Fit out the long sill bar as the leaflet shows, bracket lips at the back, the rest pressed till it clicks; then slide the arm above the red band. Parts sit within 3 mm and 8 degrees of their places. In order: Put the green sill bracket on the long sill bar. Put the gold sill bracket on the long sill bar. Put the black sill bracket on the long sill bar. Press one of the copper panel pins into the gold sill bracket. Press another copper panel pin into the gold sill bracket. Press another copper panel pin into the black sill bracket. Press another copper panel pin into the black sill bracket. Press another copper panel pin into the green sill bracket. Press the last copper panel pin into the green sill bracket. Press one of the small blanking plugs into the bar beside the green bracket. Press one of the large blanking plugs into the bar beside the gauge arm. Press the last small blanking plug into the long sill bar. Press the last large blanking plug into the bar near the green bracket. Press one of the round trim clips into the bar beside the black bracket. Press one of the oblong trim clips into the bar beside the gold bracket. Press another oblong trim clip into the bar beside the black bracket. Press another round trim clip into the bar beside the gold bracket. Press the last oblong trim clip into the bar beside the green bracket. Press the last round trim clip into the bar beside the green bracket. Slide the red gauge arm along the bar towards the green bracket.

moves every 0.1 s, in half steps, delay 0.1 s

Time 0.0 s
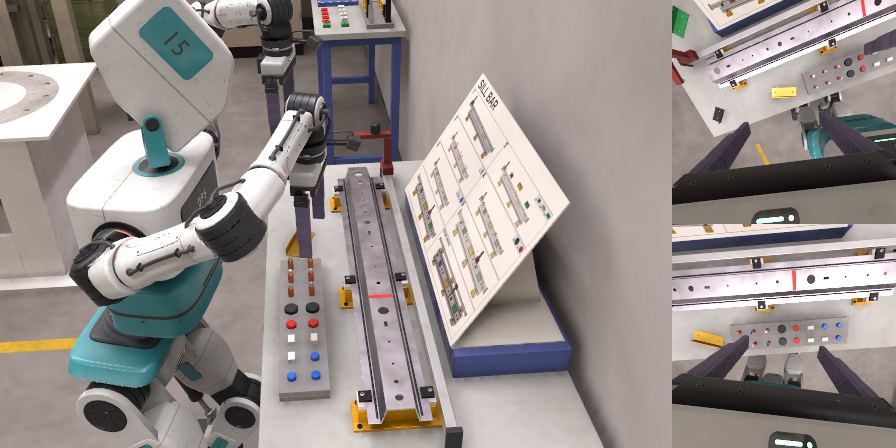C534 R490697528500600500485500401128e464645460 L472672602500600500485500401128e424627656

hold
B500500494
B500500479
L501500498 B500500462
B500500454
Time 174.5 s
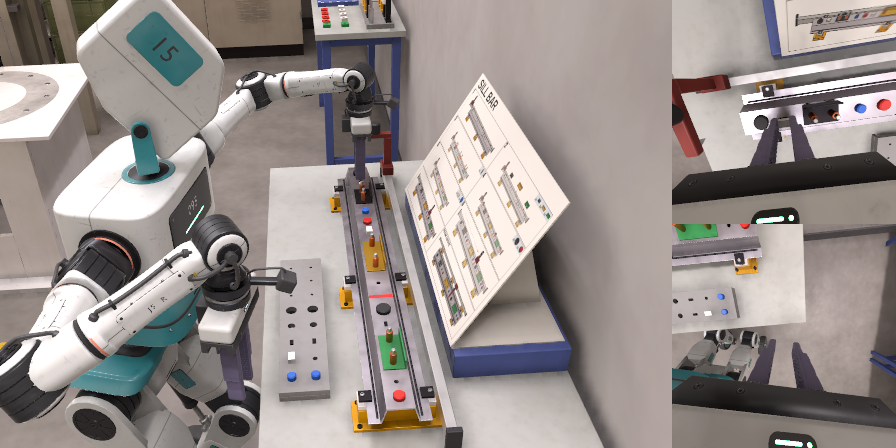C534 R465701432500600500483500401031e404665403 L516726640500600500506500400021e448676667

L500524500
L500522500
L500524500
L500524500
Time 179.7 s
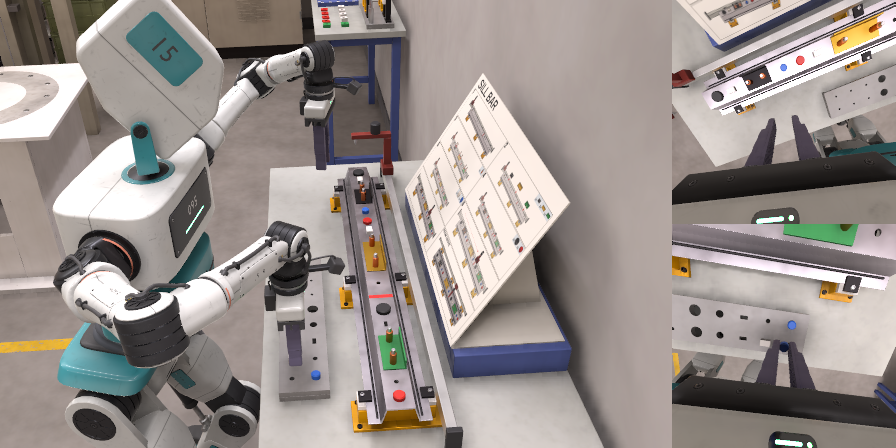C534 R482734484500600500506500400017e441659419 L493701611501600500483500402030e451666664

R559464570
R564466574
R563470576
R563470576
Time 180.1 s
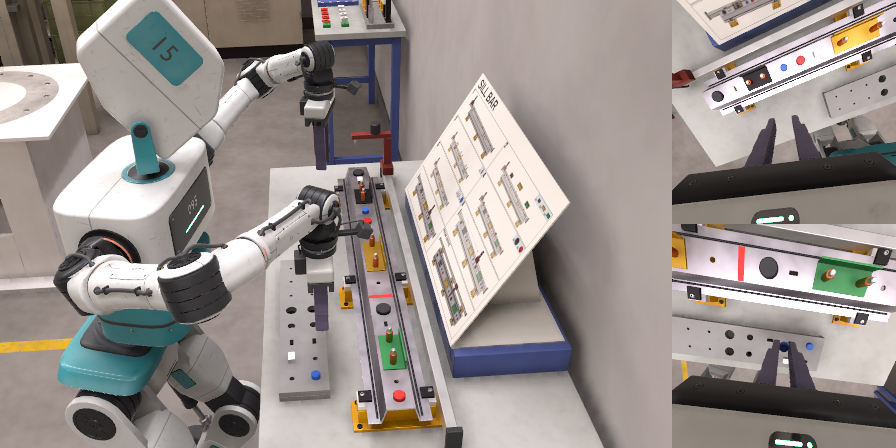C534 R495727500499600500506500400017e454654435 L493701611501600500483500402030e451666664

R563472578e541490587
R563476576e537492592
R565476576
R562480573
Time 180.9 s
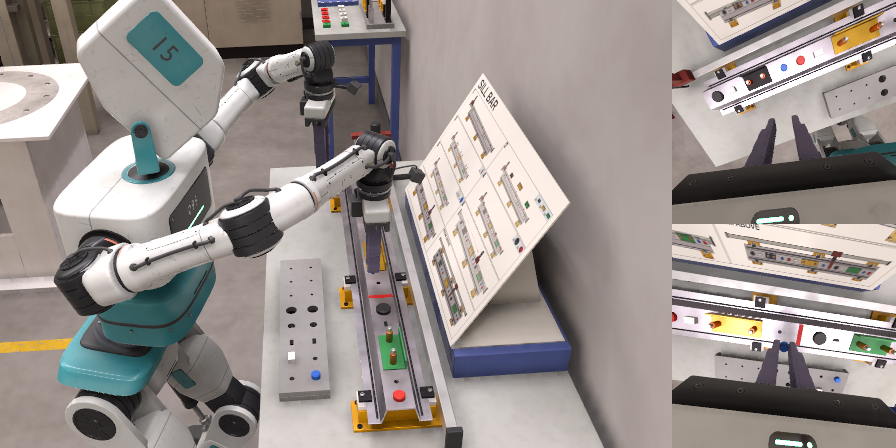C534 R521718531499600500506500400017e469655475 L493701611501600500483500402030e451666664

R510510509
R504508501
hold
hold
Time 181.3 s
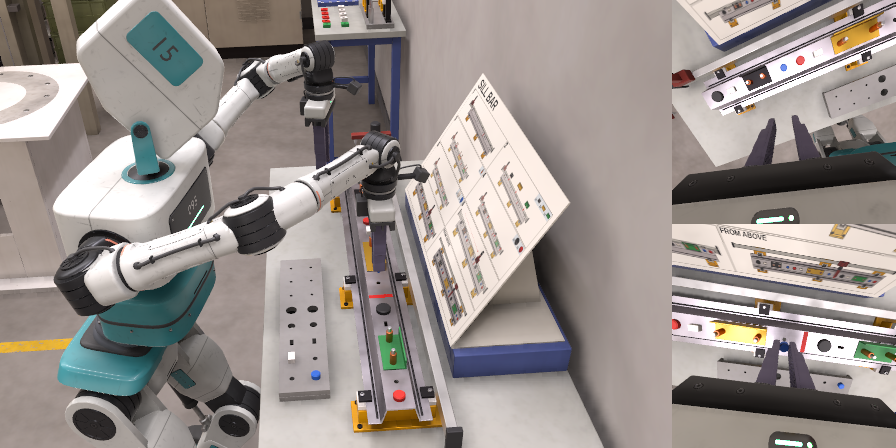C534 R523719533500600500507500400017e469657480 L493701611501600500483500402030e451666664

hold
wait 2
R498514499
R498528499
R500532500e503504499
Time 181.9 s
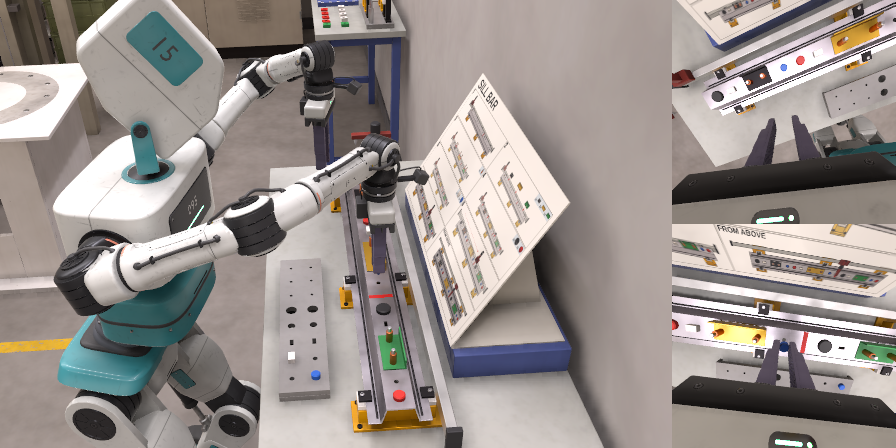C534 R522721533500600500506500400017e470658479 L493701611501600500483500402030e451666664

R500528500e503504499
R499526502
R500528500
R500526500
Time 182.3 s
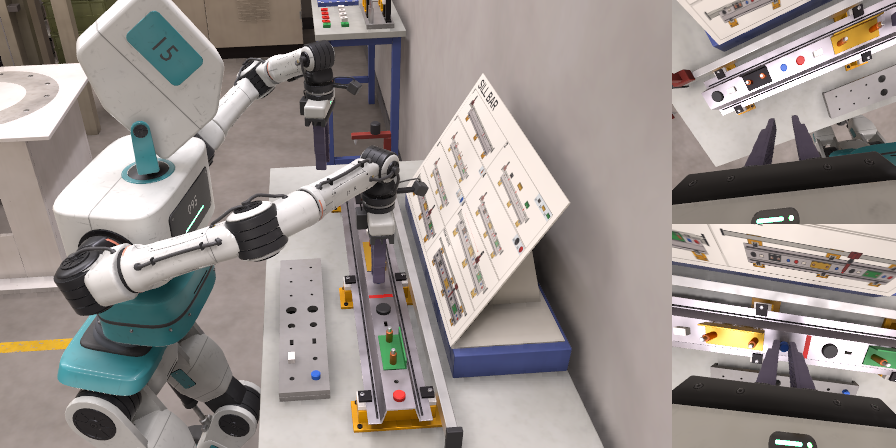C534 R522728533500600500507500400017e470660479 L493701611501600500483500402030e451666664

R500522500
R500522500
R500524500
R500510500
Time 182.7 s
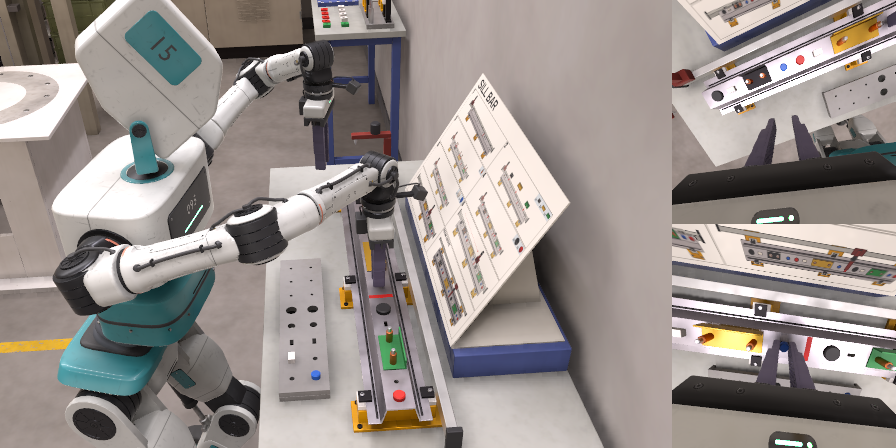C534 R523729533501600500506500400017e471661478 L493701611501600500483500402030e451666664

R500494500
R500490500
hold
hold
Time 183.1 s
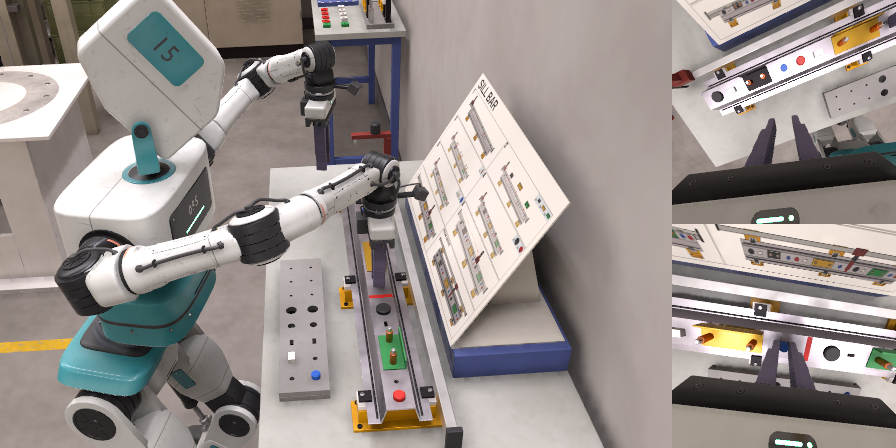C534 R523730533500600500507500400017e471661478 L493701611500600500483500402030e451666664

hold
R500490500498500499517
hold
L497500501
hold
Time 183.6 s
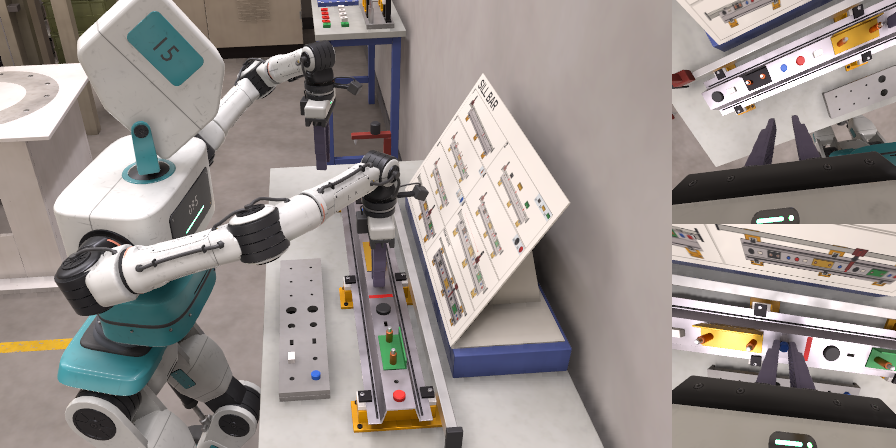C534 R523729533500600499507499400022e471661479 L493701611500600500483500402030e451666664

R498500499
R496492499
R491482495
R477484480
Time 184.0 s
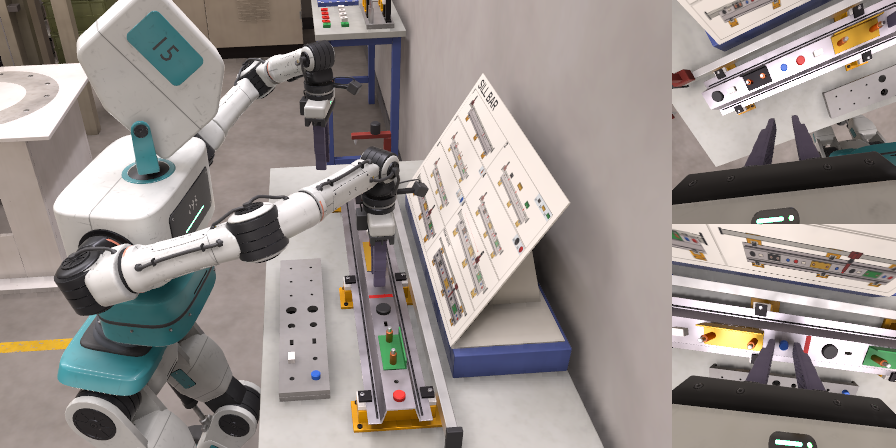C534 R522727533500600499507499400034e470660479 L493701611500600500483500402030e451666664

R461492464e487476439
R445504448e479474417
R432512439
R425518433
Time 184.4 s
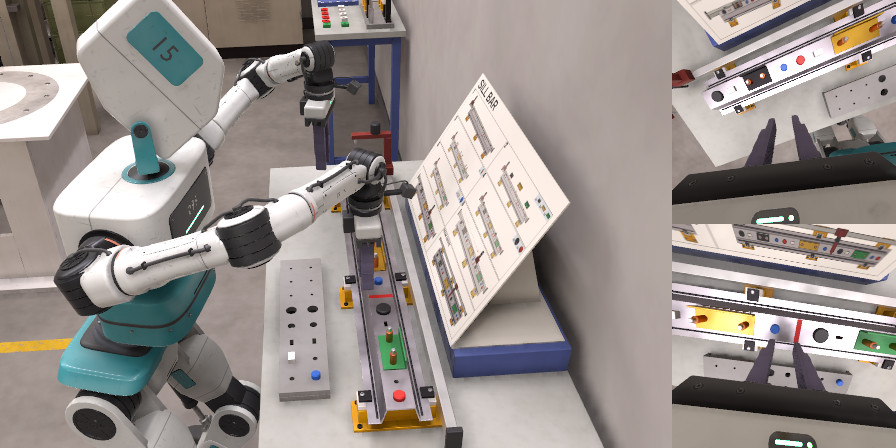C534 R514725525501600499507499400034e468655466 L493701611500600500483500402030e451667664

R424522431
R423526433e461496413
R425528433e457496420
R425528433
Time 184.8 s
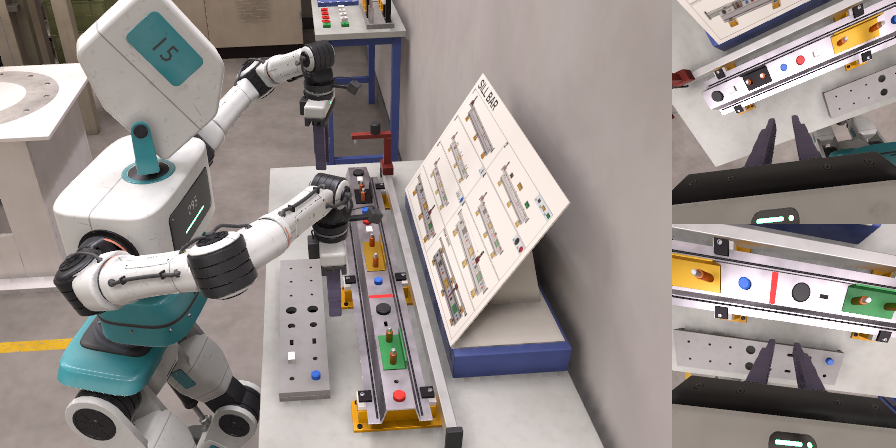C534 R498730510501600500507500400034e460653445 L493701611500600499483500402030e451667664

R427532434
R438532444
R450534454
R469536473
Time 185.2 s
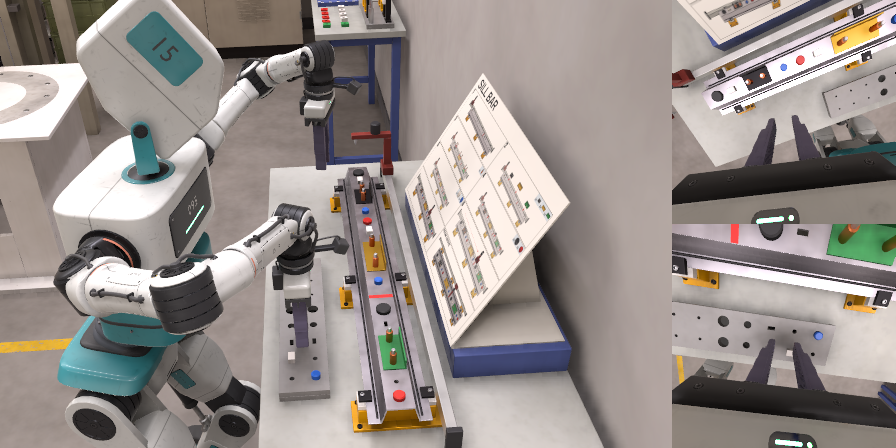C534 R482737496501600500507500400034e450655429 L493701611500600499483500402030e451667664

R487536487
R497526497
R498514499
R500506500
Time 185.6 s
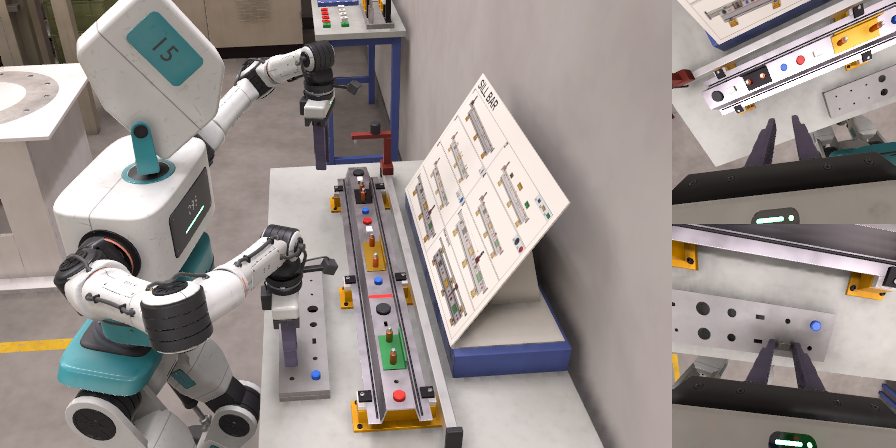C534 R478744492500600500507500400034e448659426 L493701611500600500483500402030e451667664

hold
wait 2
R500500500500500500466
hold
hold
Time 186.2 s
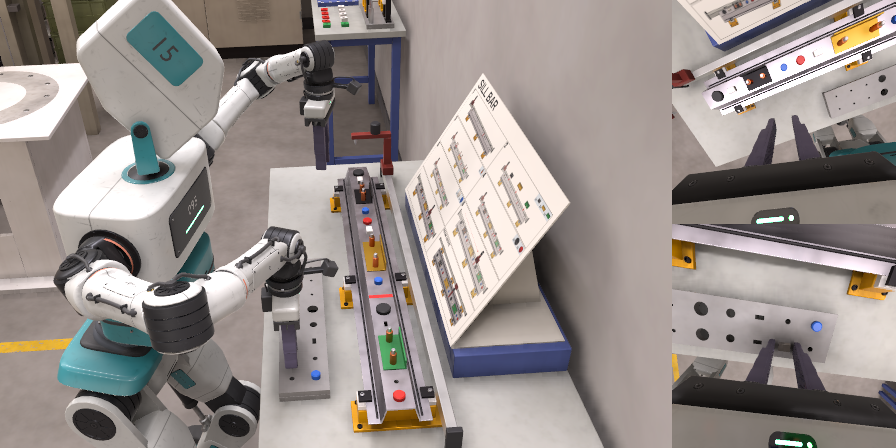C534 R478745492500600499507499400034e449659426 L493701611501600500483500402030e451666664

hold
hold
hold
R500498500
R500496500
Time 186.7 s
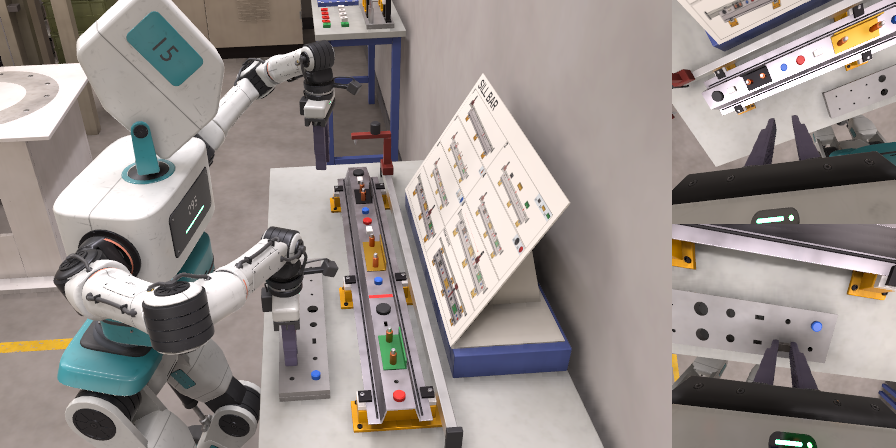C534 R478745492500600499507499400021e449659426 L493701611501600500483500402030e451666664

R500490500
R500482500e492486497
R506470500e493482502
R514456502e494480504
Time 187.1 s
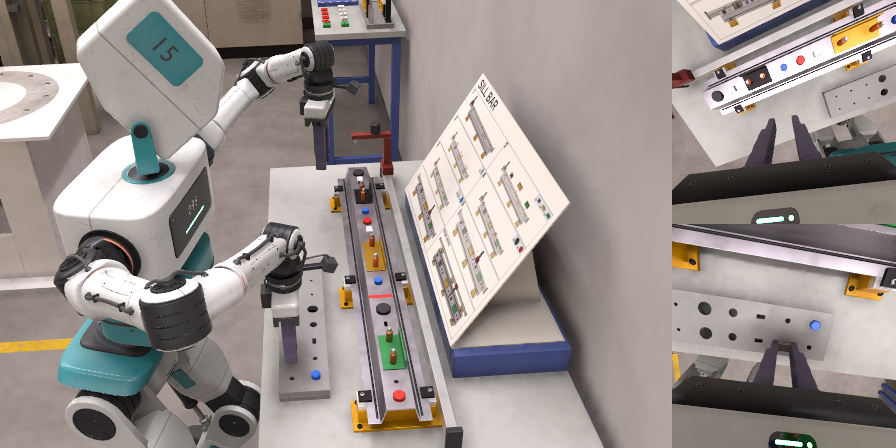C534 R478741492500600500507500400021e448658426 L493701611500600500483500402030e451666664

R534450507e504480514
R562448510e518484527
R580452514500500500500e528488537
R590456515e534490545
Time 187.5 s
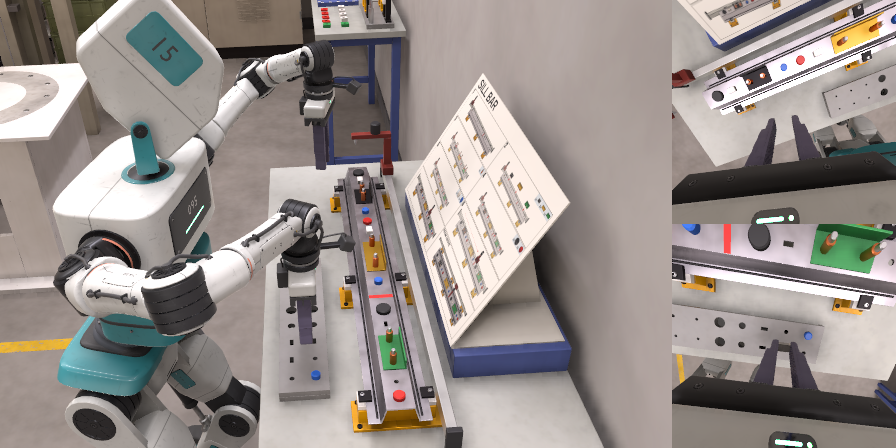C534 R488730494500600500507500400021e449654429 L493701611501600500483500402030e451666664

R596458517e536494552
R598460516e537496559
R594464514e537500561
R588470514e534502562
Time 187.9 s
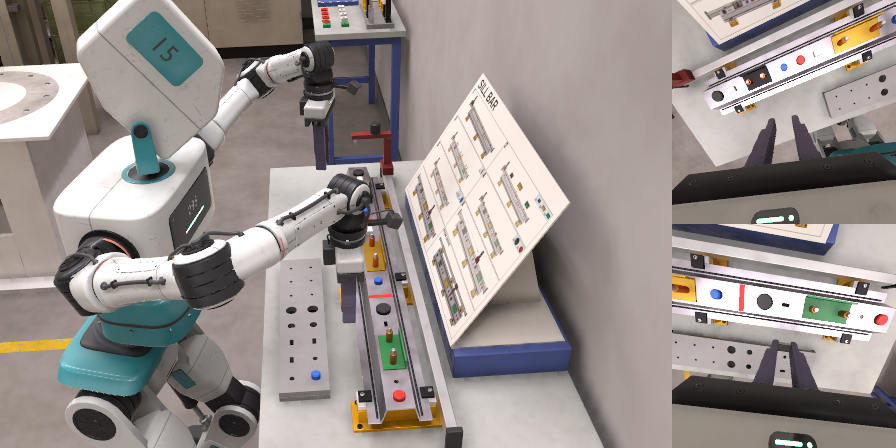C534 R509721498499600500507500400021e457653441 L493701611501600500483500402030e451667664

R574484512e528506556
R556496510
R534504505
R515510501
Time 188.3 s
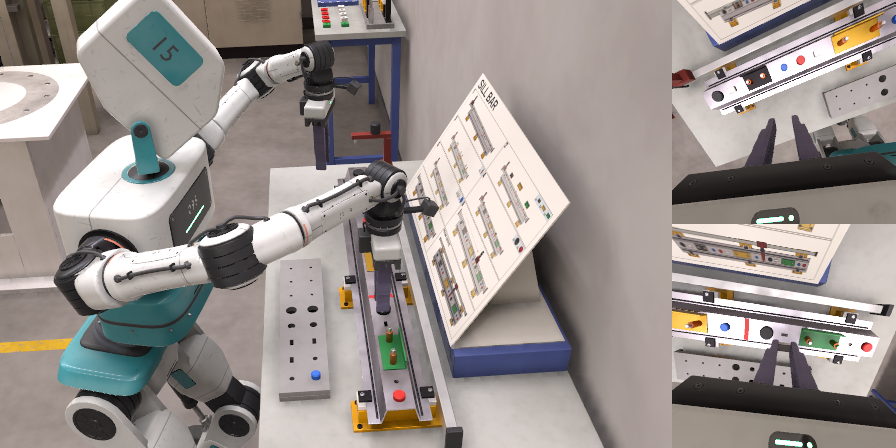C534 R524718500499600500507500400021e464654454 L493701611501600500483500402030e451666664

R504508499
hold
hold
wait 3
R500516500
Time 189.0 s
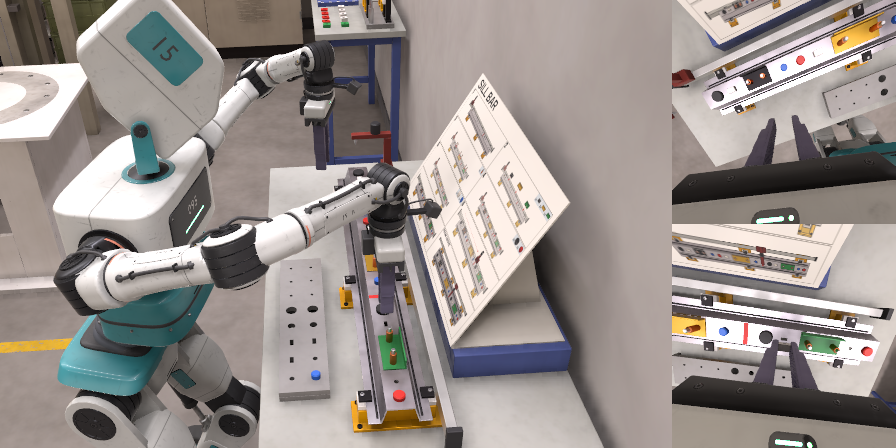C534 R525719500500600500507500400021e465655455 L493701611501600500483500402030e451666664

R501532498502500501500
R501534498
R500528500
R499524502
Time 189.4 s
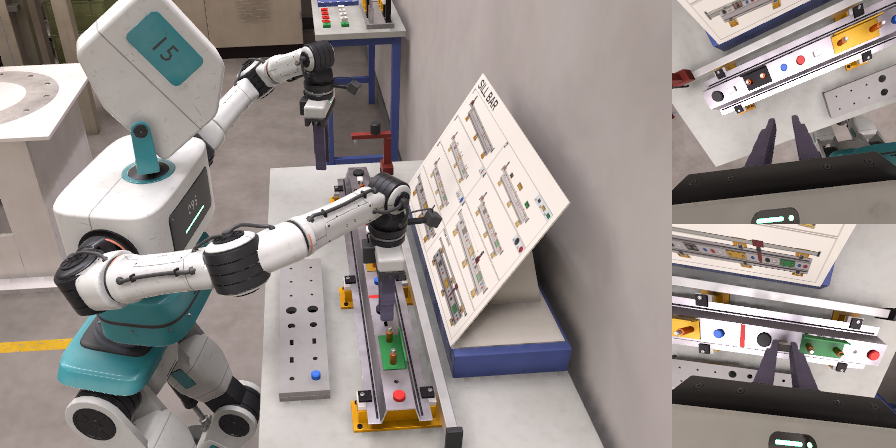C534 R525724500500600501506501400021e466658454 L493701611500600500483500402030e451666664

R500526500
R500526500
R500522500
R500522500
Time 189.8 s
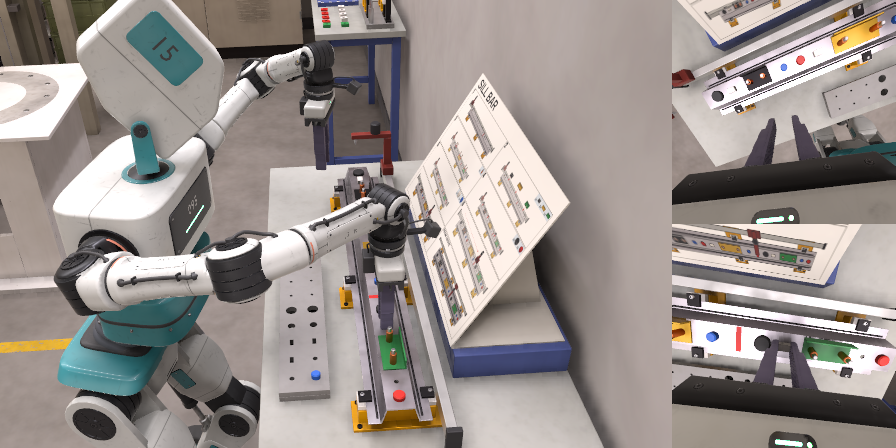C534 R525729500500600500506500400021e466660453 L493701611501600500483500402030e451666664

R500524500
R500510500e496496499
R500496500
R500492500
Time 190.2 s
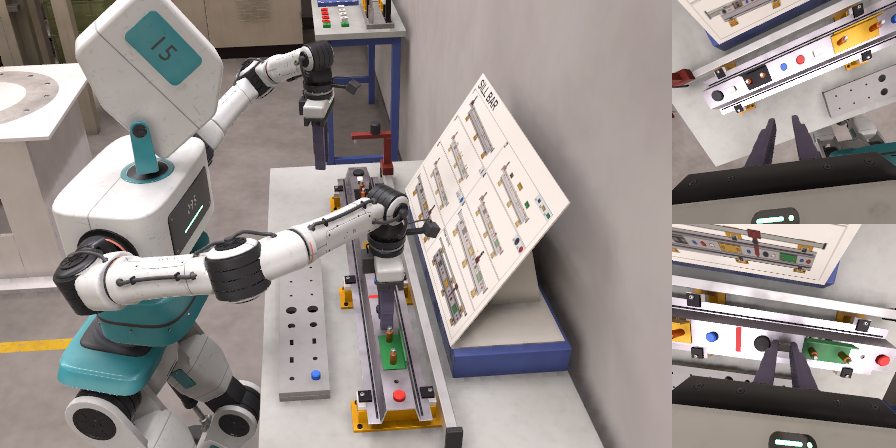C534 R525729500500600500506500400021e466660453 L493701611501600500483500402030e451666664

hold
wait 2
R500492500500500500510
R500492500500500500505
hold
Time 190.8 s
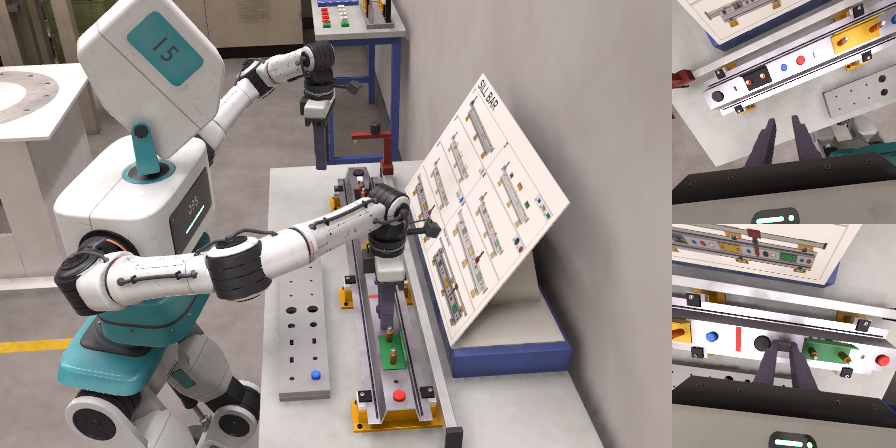C534 R525729500500600500507500400021e466659453 L493701611500600500483500402030e451666664

hold
R497494501
R497490501
R496482499
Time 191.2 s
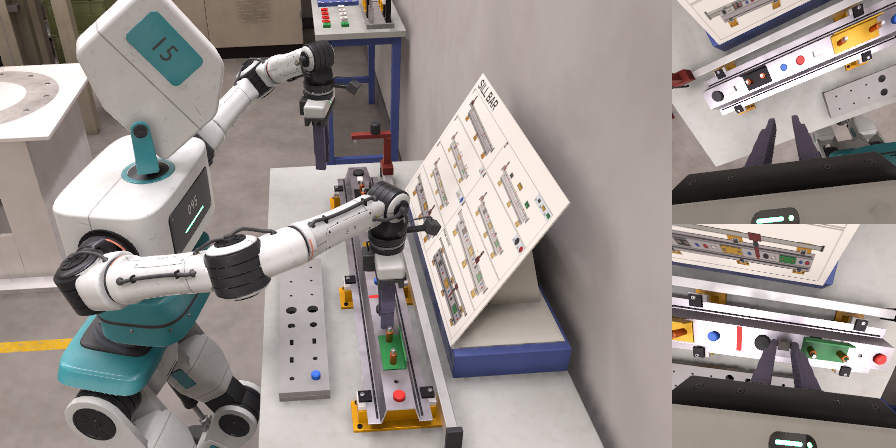C534 R525728500500600500506500400026e466659453 L493701611501600500483500402030e451666664

R484482491
R468488481
R451502471
R438516465
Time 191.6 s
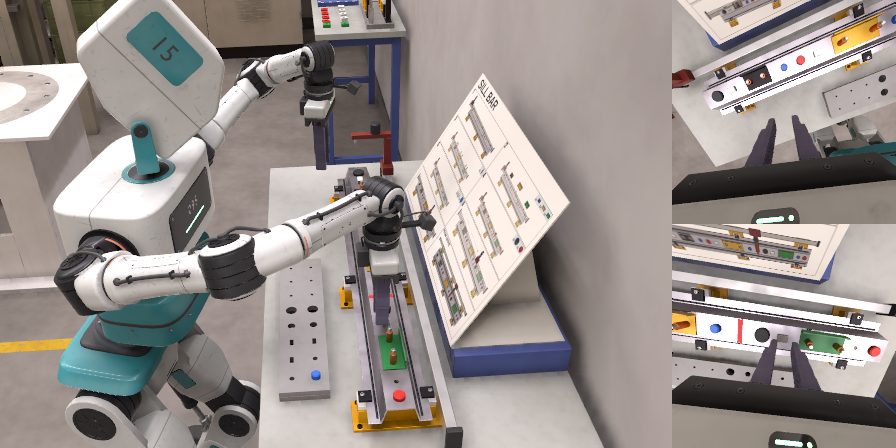C534 R521724498500600500507500400026e464657449 L493701611500600500483500402030e451666664

R427528459e457496431
R422534455
R422538455
R426542457
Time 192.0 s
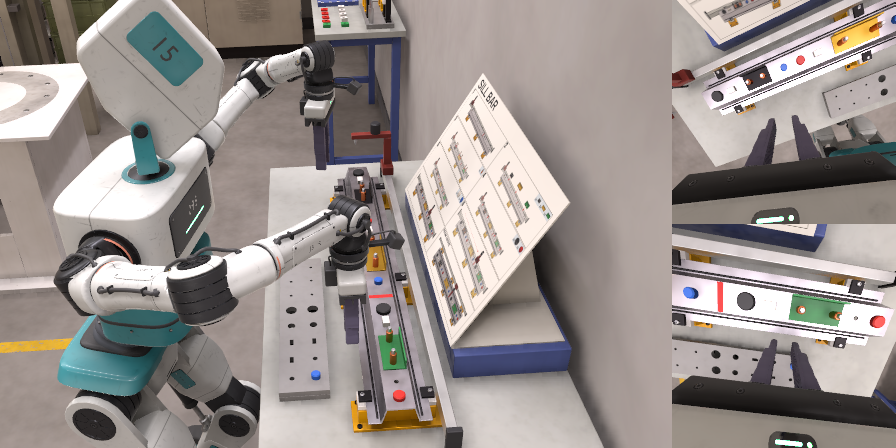C534 R506730489501600500507500400026e454656434 L493701611500600499483500402030e451667664

R436542464
R450542473
R471540484
R489534494e499508496
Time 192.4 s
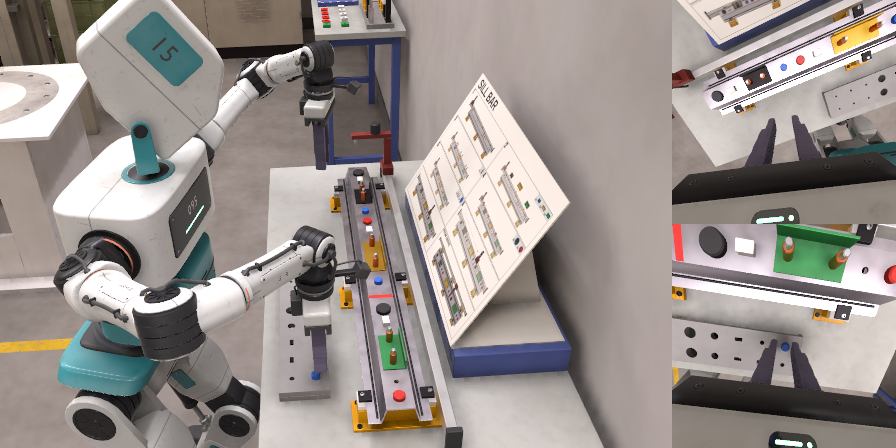C534 R492739481501600500507500400026e446660422 L493701611500600499483500402030e451667664

R498522499
R500512500
hold
hold
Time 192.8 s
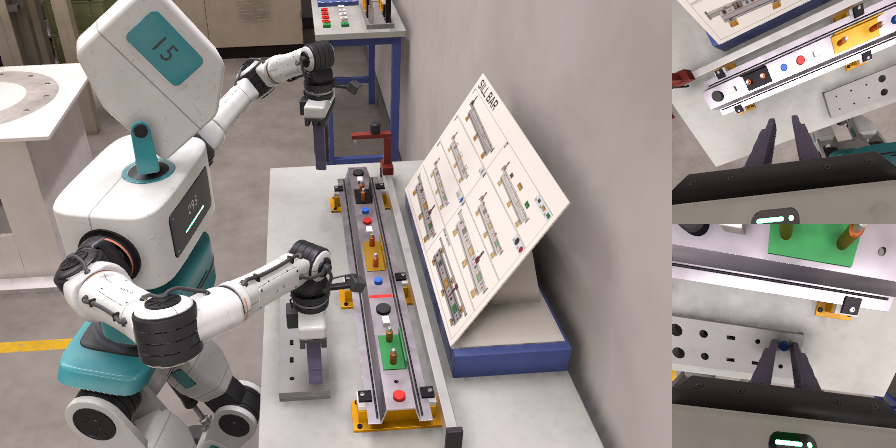C534 R490744480500600500507500400026e446662422 L493701611501600500483500402030e451666664

hold
R500500500500500500474
hold
hold
hold
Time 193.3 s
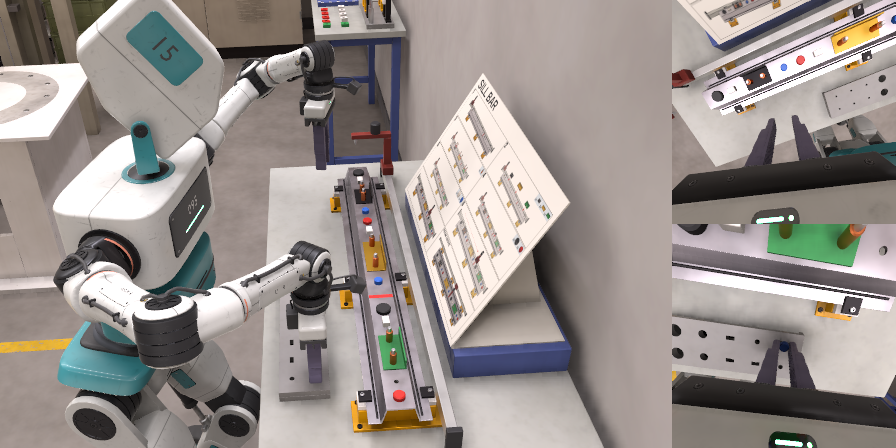C534 R490745480500600500507500400017e446662422 L493701611500600500483500402030e451666664

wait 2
R500498500
R500496500
R500492500
R500484500
R504472499
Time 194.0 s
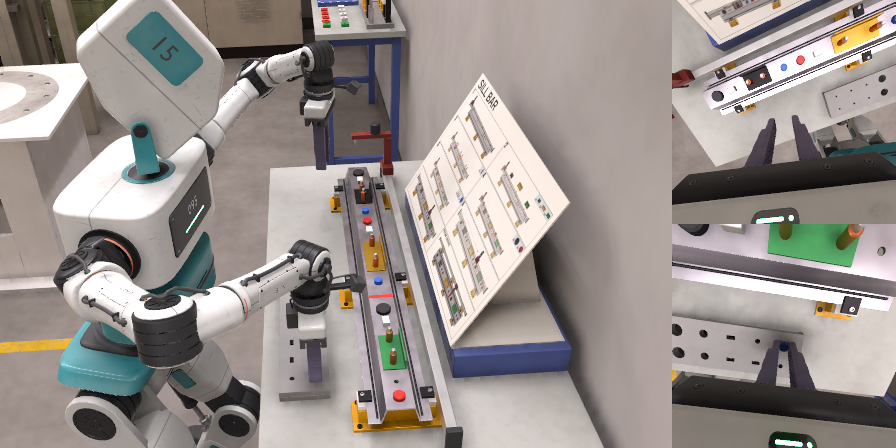C534 R490744480500600500507500400017e445662422 L493701611500600500483500402030e451666664

R509456497
R523448489
R544450476
R563452468e510484516
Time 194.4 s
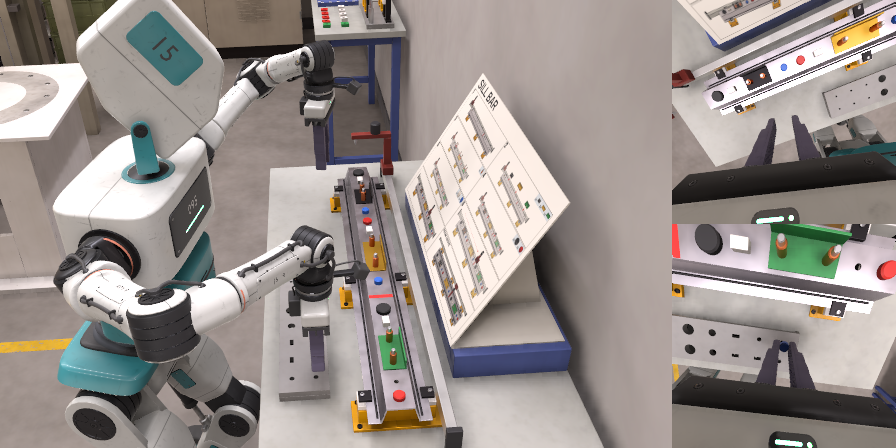C534 R493735479500600500507500400017e445659422 L493701611501600500483500402030e451666664

R573452463e516484522
R578454461e523490526
R581458459e527494532
R578464461
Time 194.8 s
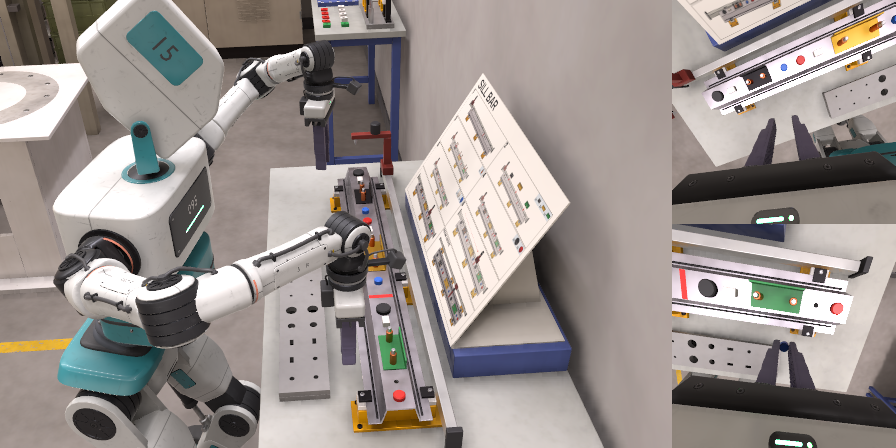C534 R508724471499600501507501400017e448656427 L493701611501600500483500402030e451666664

R571472464
R558484471
R543498478
R525508487
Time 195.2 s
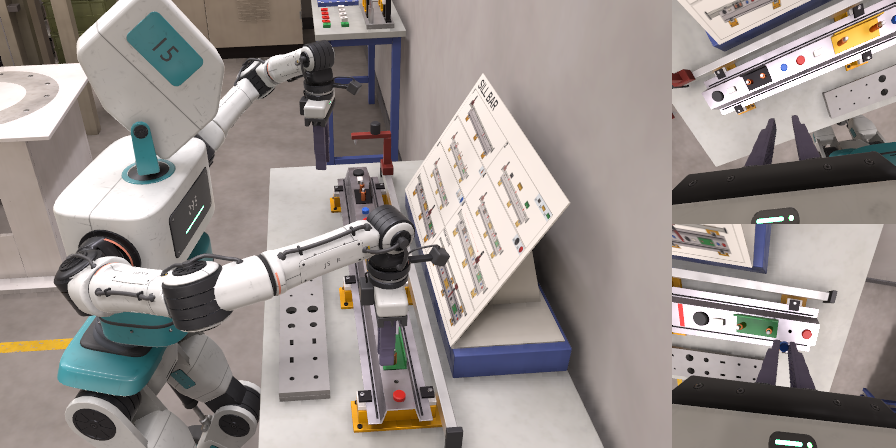C534 R524718464499600501507501400017e455657435 L493701611501600500483500402030e451667664

R510510495
R503506499
R500504500
hold
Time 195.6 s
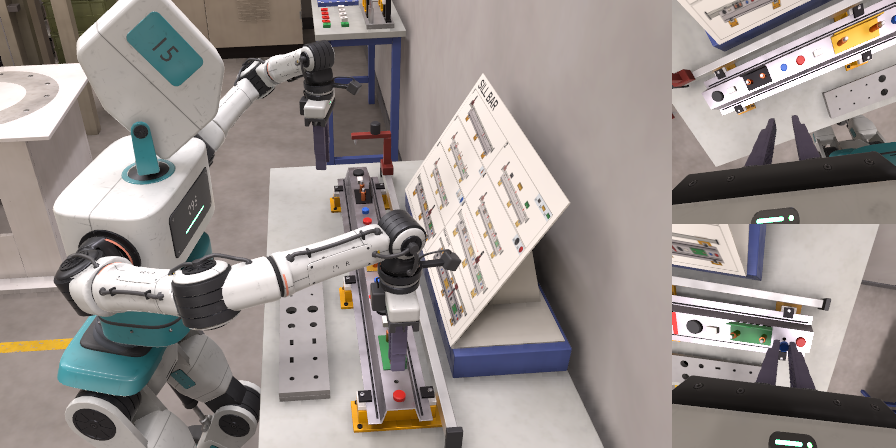C534 R527719462500600500507500400017e457658436 L493701611501600500483500402030e451667664

hold
hold
hold
R500514500
R500528500
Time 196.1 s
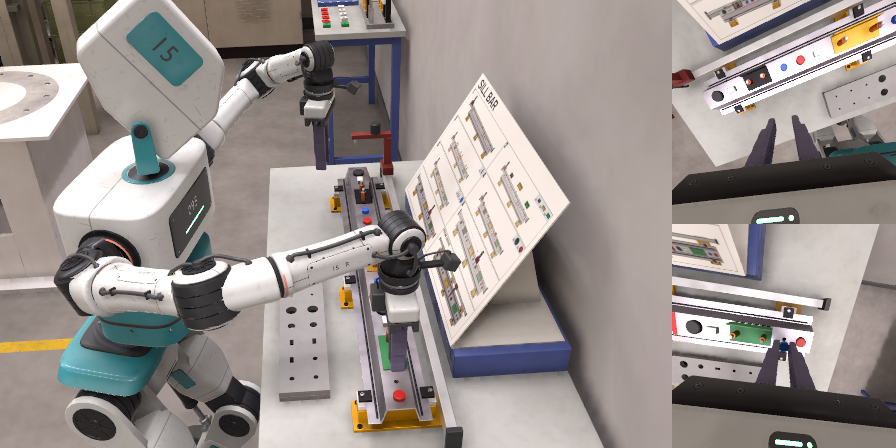C534 R527720462500600500506500400017e457658436 L493701611501600500483500402030e451667664

R498530499498500499500
R500526500
R500526500e499506496
R500528500e499502497
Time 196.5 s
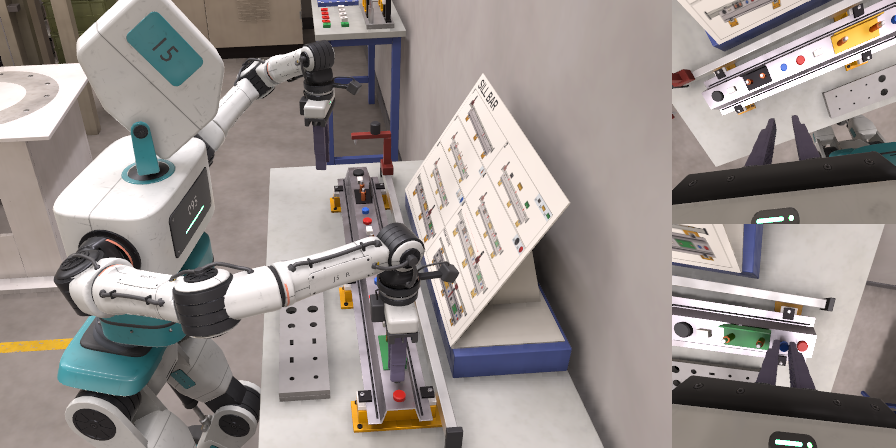C534 R527726462500600499507499400017e457661435 L493701611501600500483500402030e451667664

R500526500e499508496
R500522500e499510496
R500524500
R500524500
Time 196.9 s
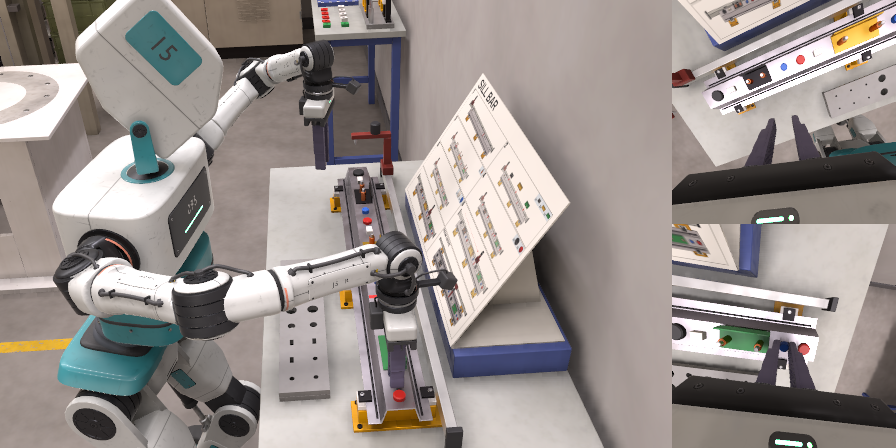C534 R527729462501600499506499400017e457662434 L492701611501600500483500402030e451666664

R500510500
R500494500501500503500
R500490500
hold
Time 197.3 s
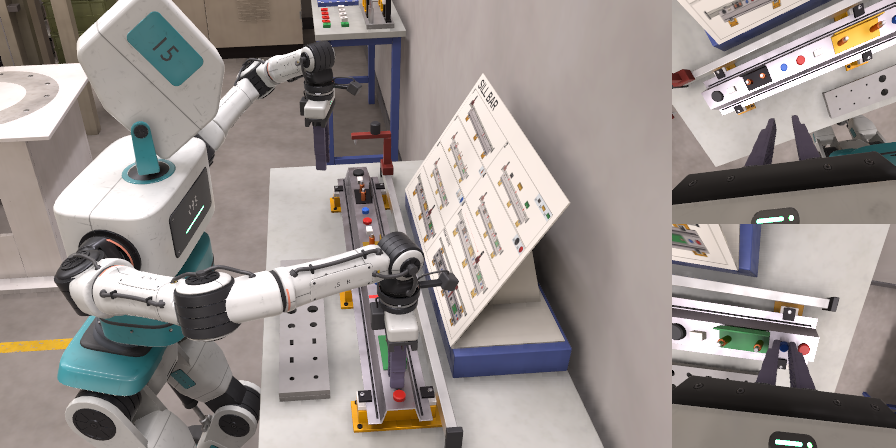C534 R527729462500600500506500400017e457662435 L493701611500600500483500402030e451667664

hold
hold
R500490500501500498510 L500500500500500500520
hold
hold
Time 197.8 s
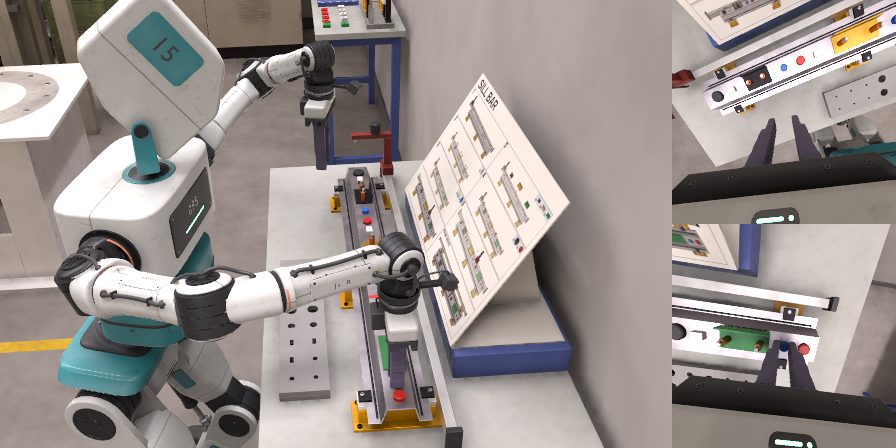C534 R527729462500600500506500400017e457662434 L493701611500600500483500402030e451666664

R497498501499500502500
hold
hold
R498500499 L499500502
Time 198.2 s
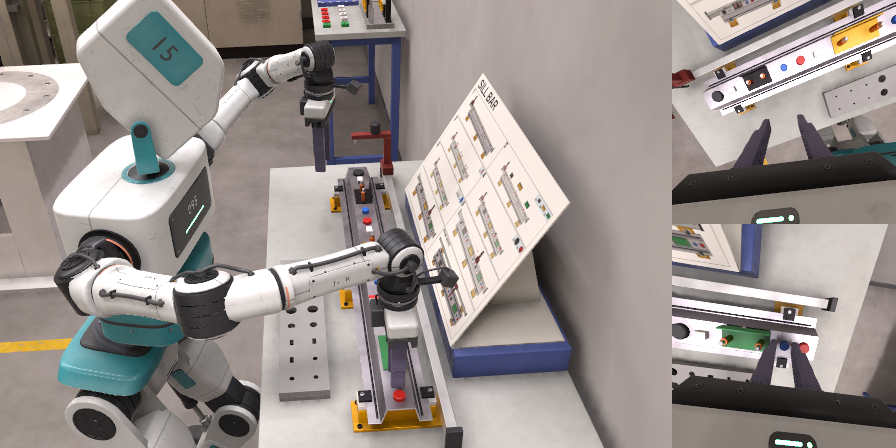C534 R527728462500600500506500400027e457661435 L493701611500600500483500402050e451666664

R498488499 L504498512500498500500
R495476496500502500500 L515498526501492498500
R477466492500504500500 L524498544501486498500
R454460485500504500500 L532496561501480496500e478498510
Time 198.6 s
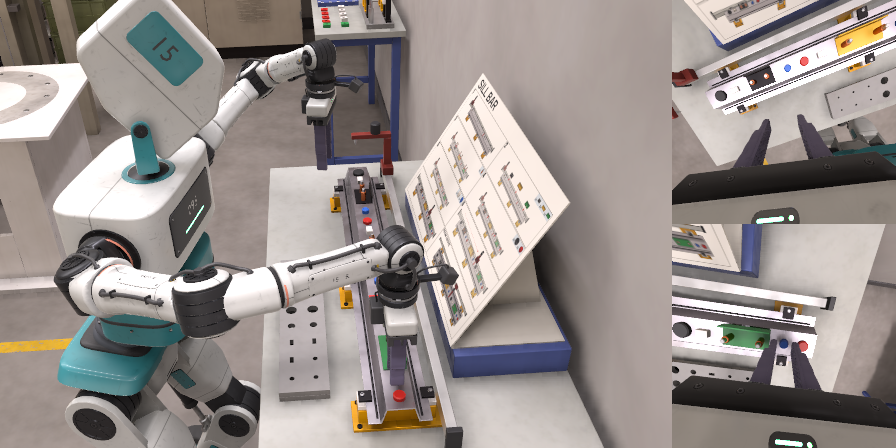C534 R527725462500600500506500400027e457660434 L494701614501600500485500401050e450667665

R434456476500506500500 L542494577502472494500e473494510
R419458471500510500500 L549492588502468494500e480500508
R413460469499510502500e427480446 L551494595502468494500e488502504
R409460468501510503500e426484450 L552496597504466493500
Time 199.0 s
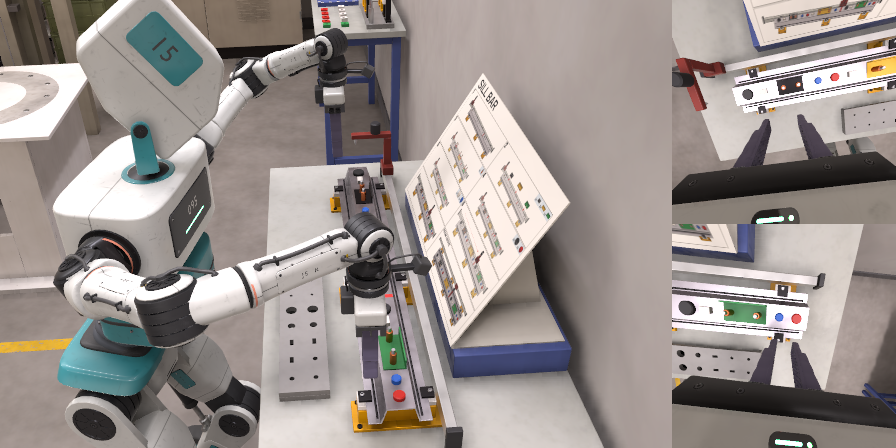C534 R513716457501600500500500400027e445656424 L503700630503600500505500400050e446667667

R408462467501510503500e425496452 L552496597504466493500
R408464467499510502500e424502456 L552496597503466492500
R408466467499510502500e424506462 L554498598503466491500
R406466467501508503500e425510467 L553500595505466491500
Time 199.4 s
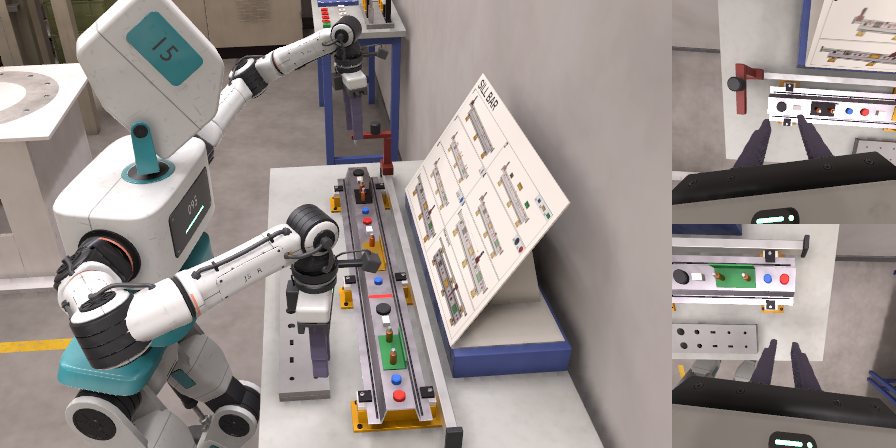C534 R493708450501600500493500400027e428654413 L514699651507600502530500405050e446667667

R406470467501508504500 L548504585504470493500
R410474466499510504500 L541508573504476495500
R421480472499508502500 L530524550504482495500
R436488477501506503500 L520538528503488497500
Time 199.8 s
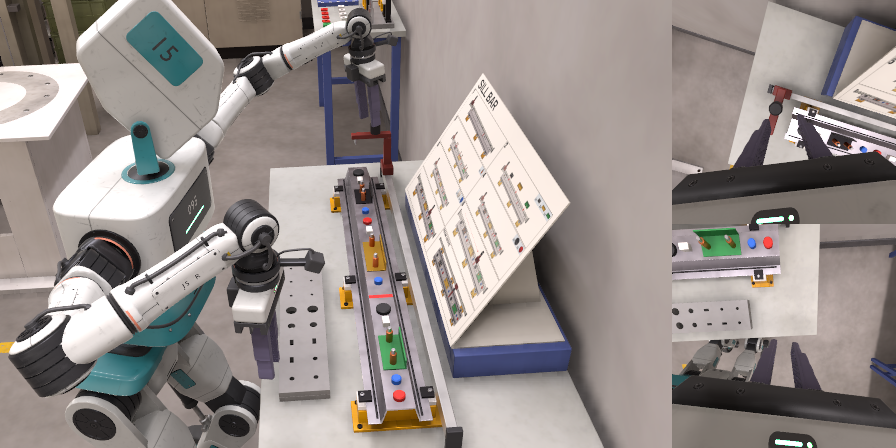C534 R473701442501600499486500401027e411658406 L524700670510599506551500414050e450665665

R459500484 L513544513
R479510493 L509542505
R492510497499502502500 L505530504
L502516501
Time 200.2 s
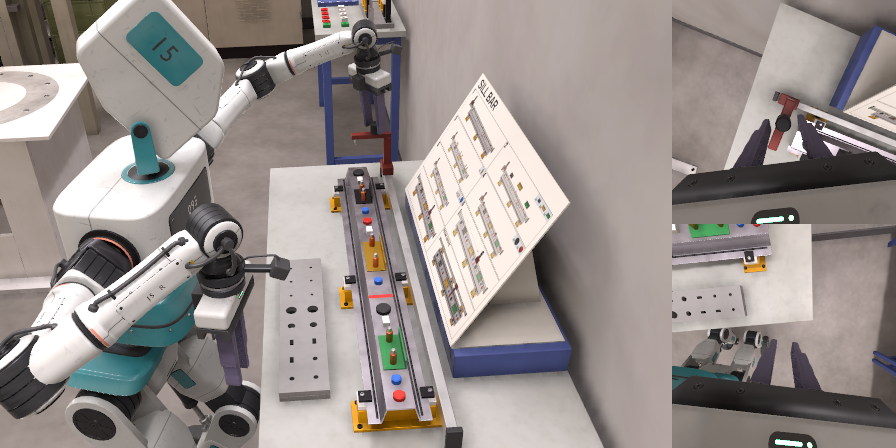C534 R463701439501600500483500401027e403664403 L527709674511599507555500417050e450668665

L502506501
hold
L500500500
hold
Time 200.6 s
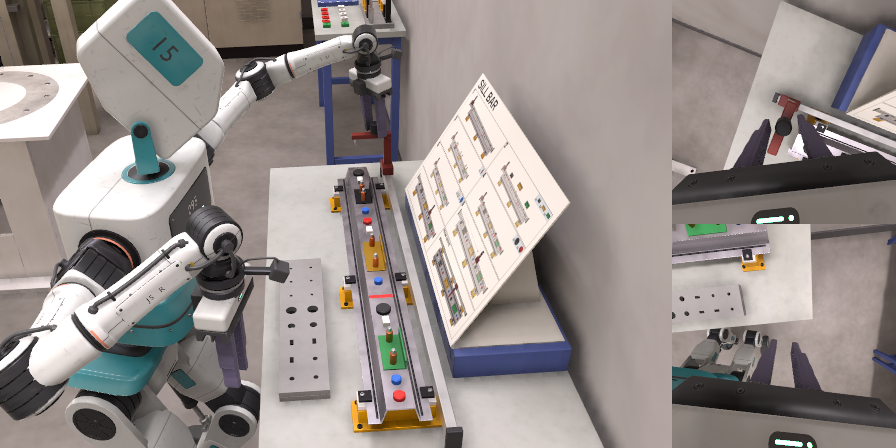C534 R463701438500600500482500402027e403664403 L528711675511599508555500417050e449669666

L500500500501500498460
L500500500501500498460
L500500500500500500460
L500498500500500500460
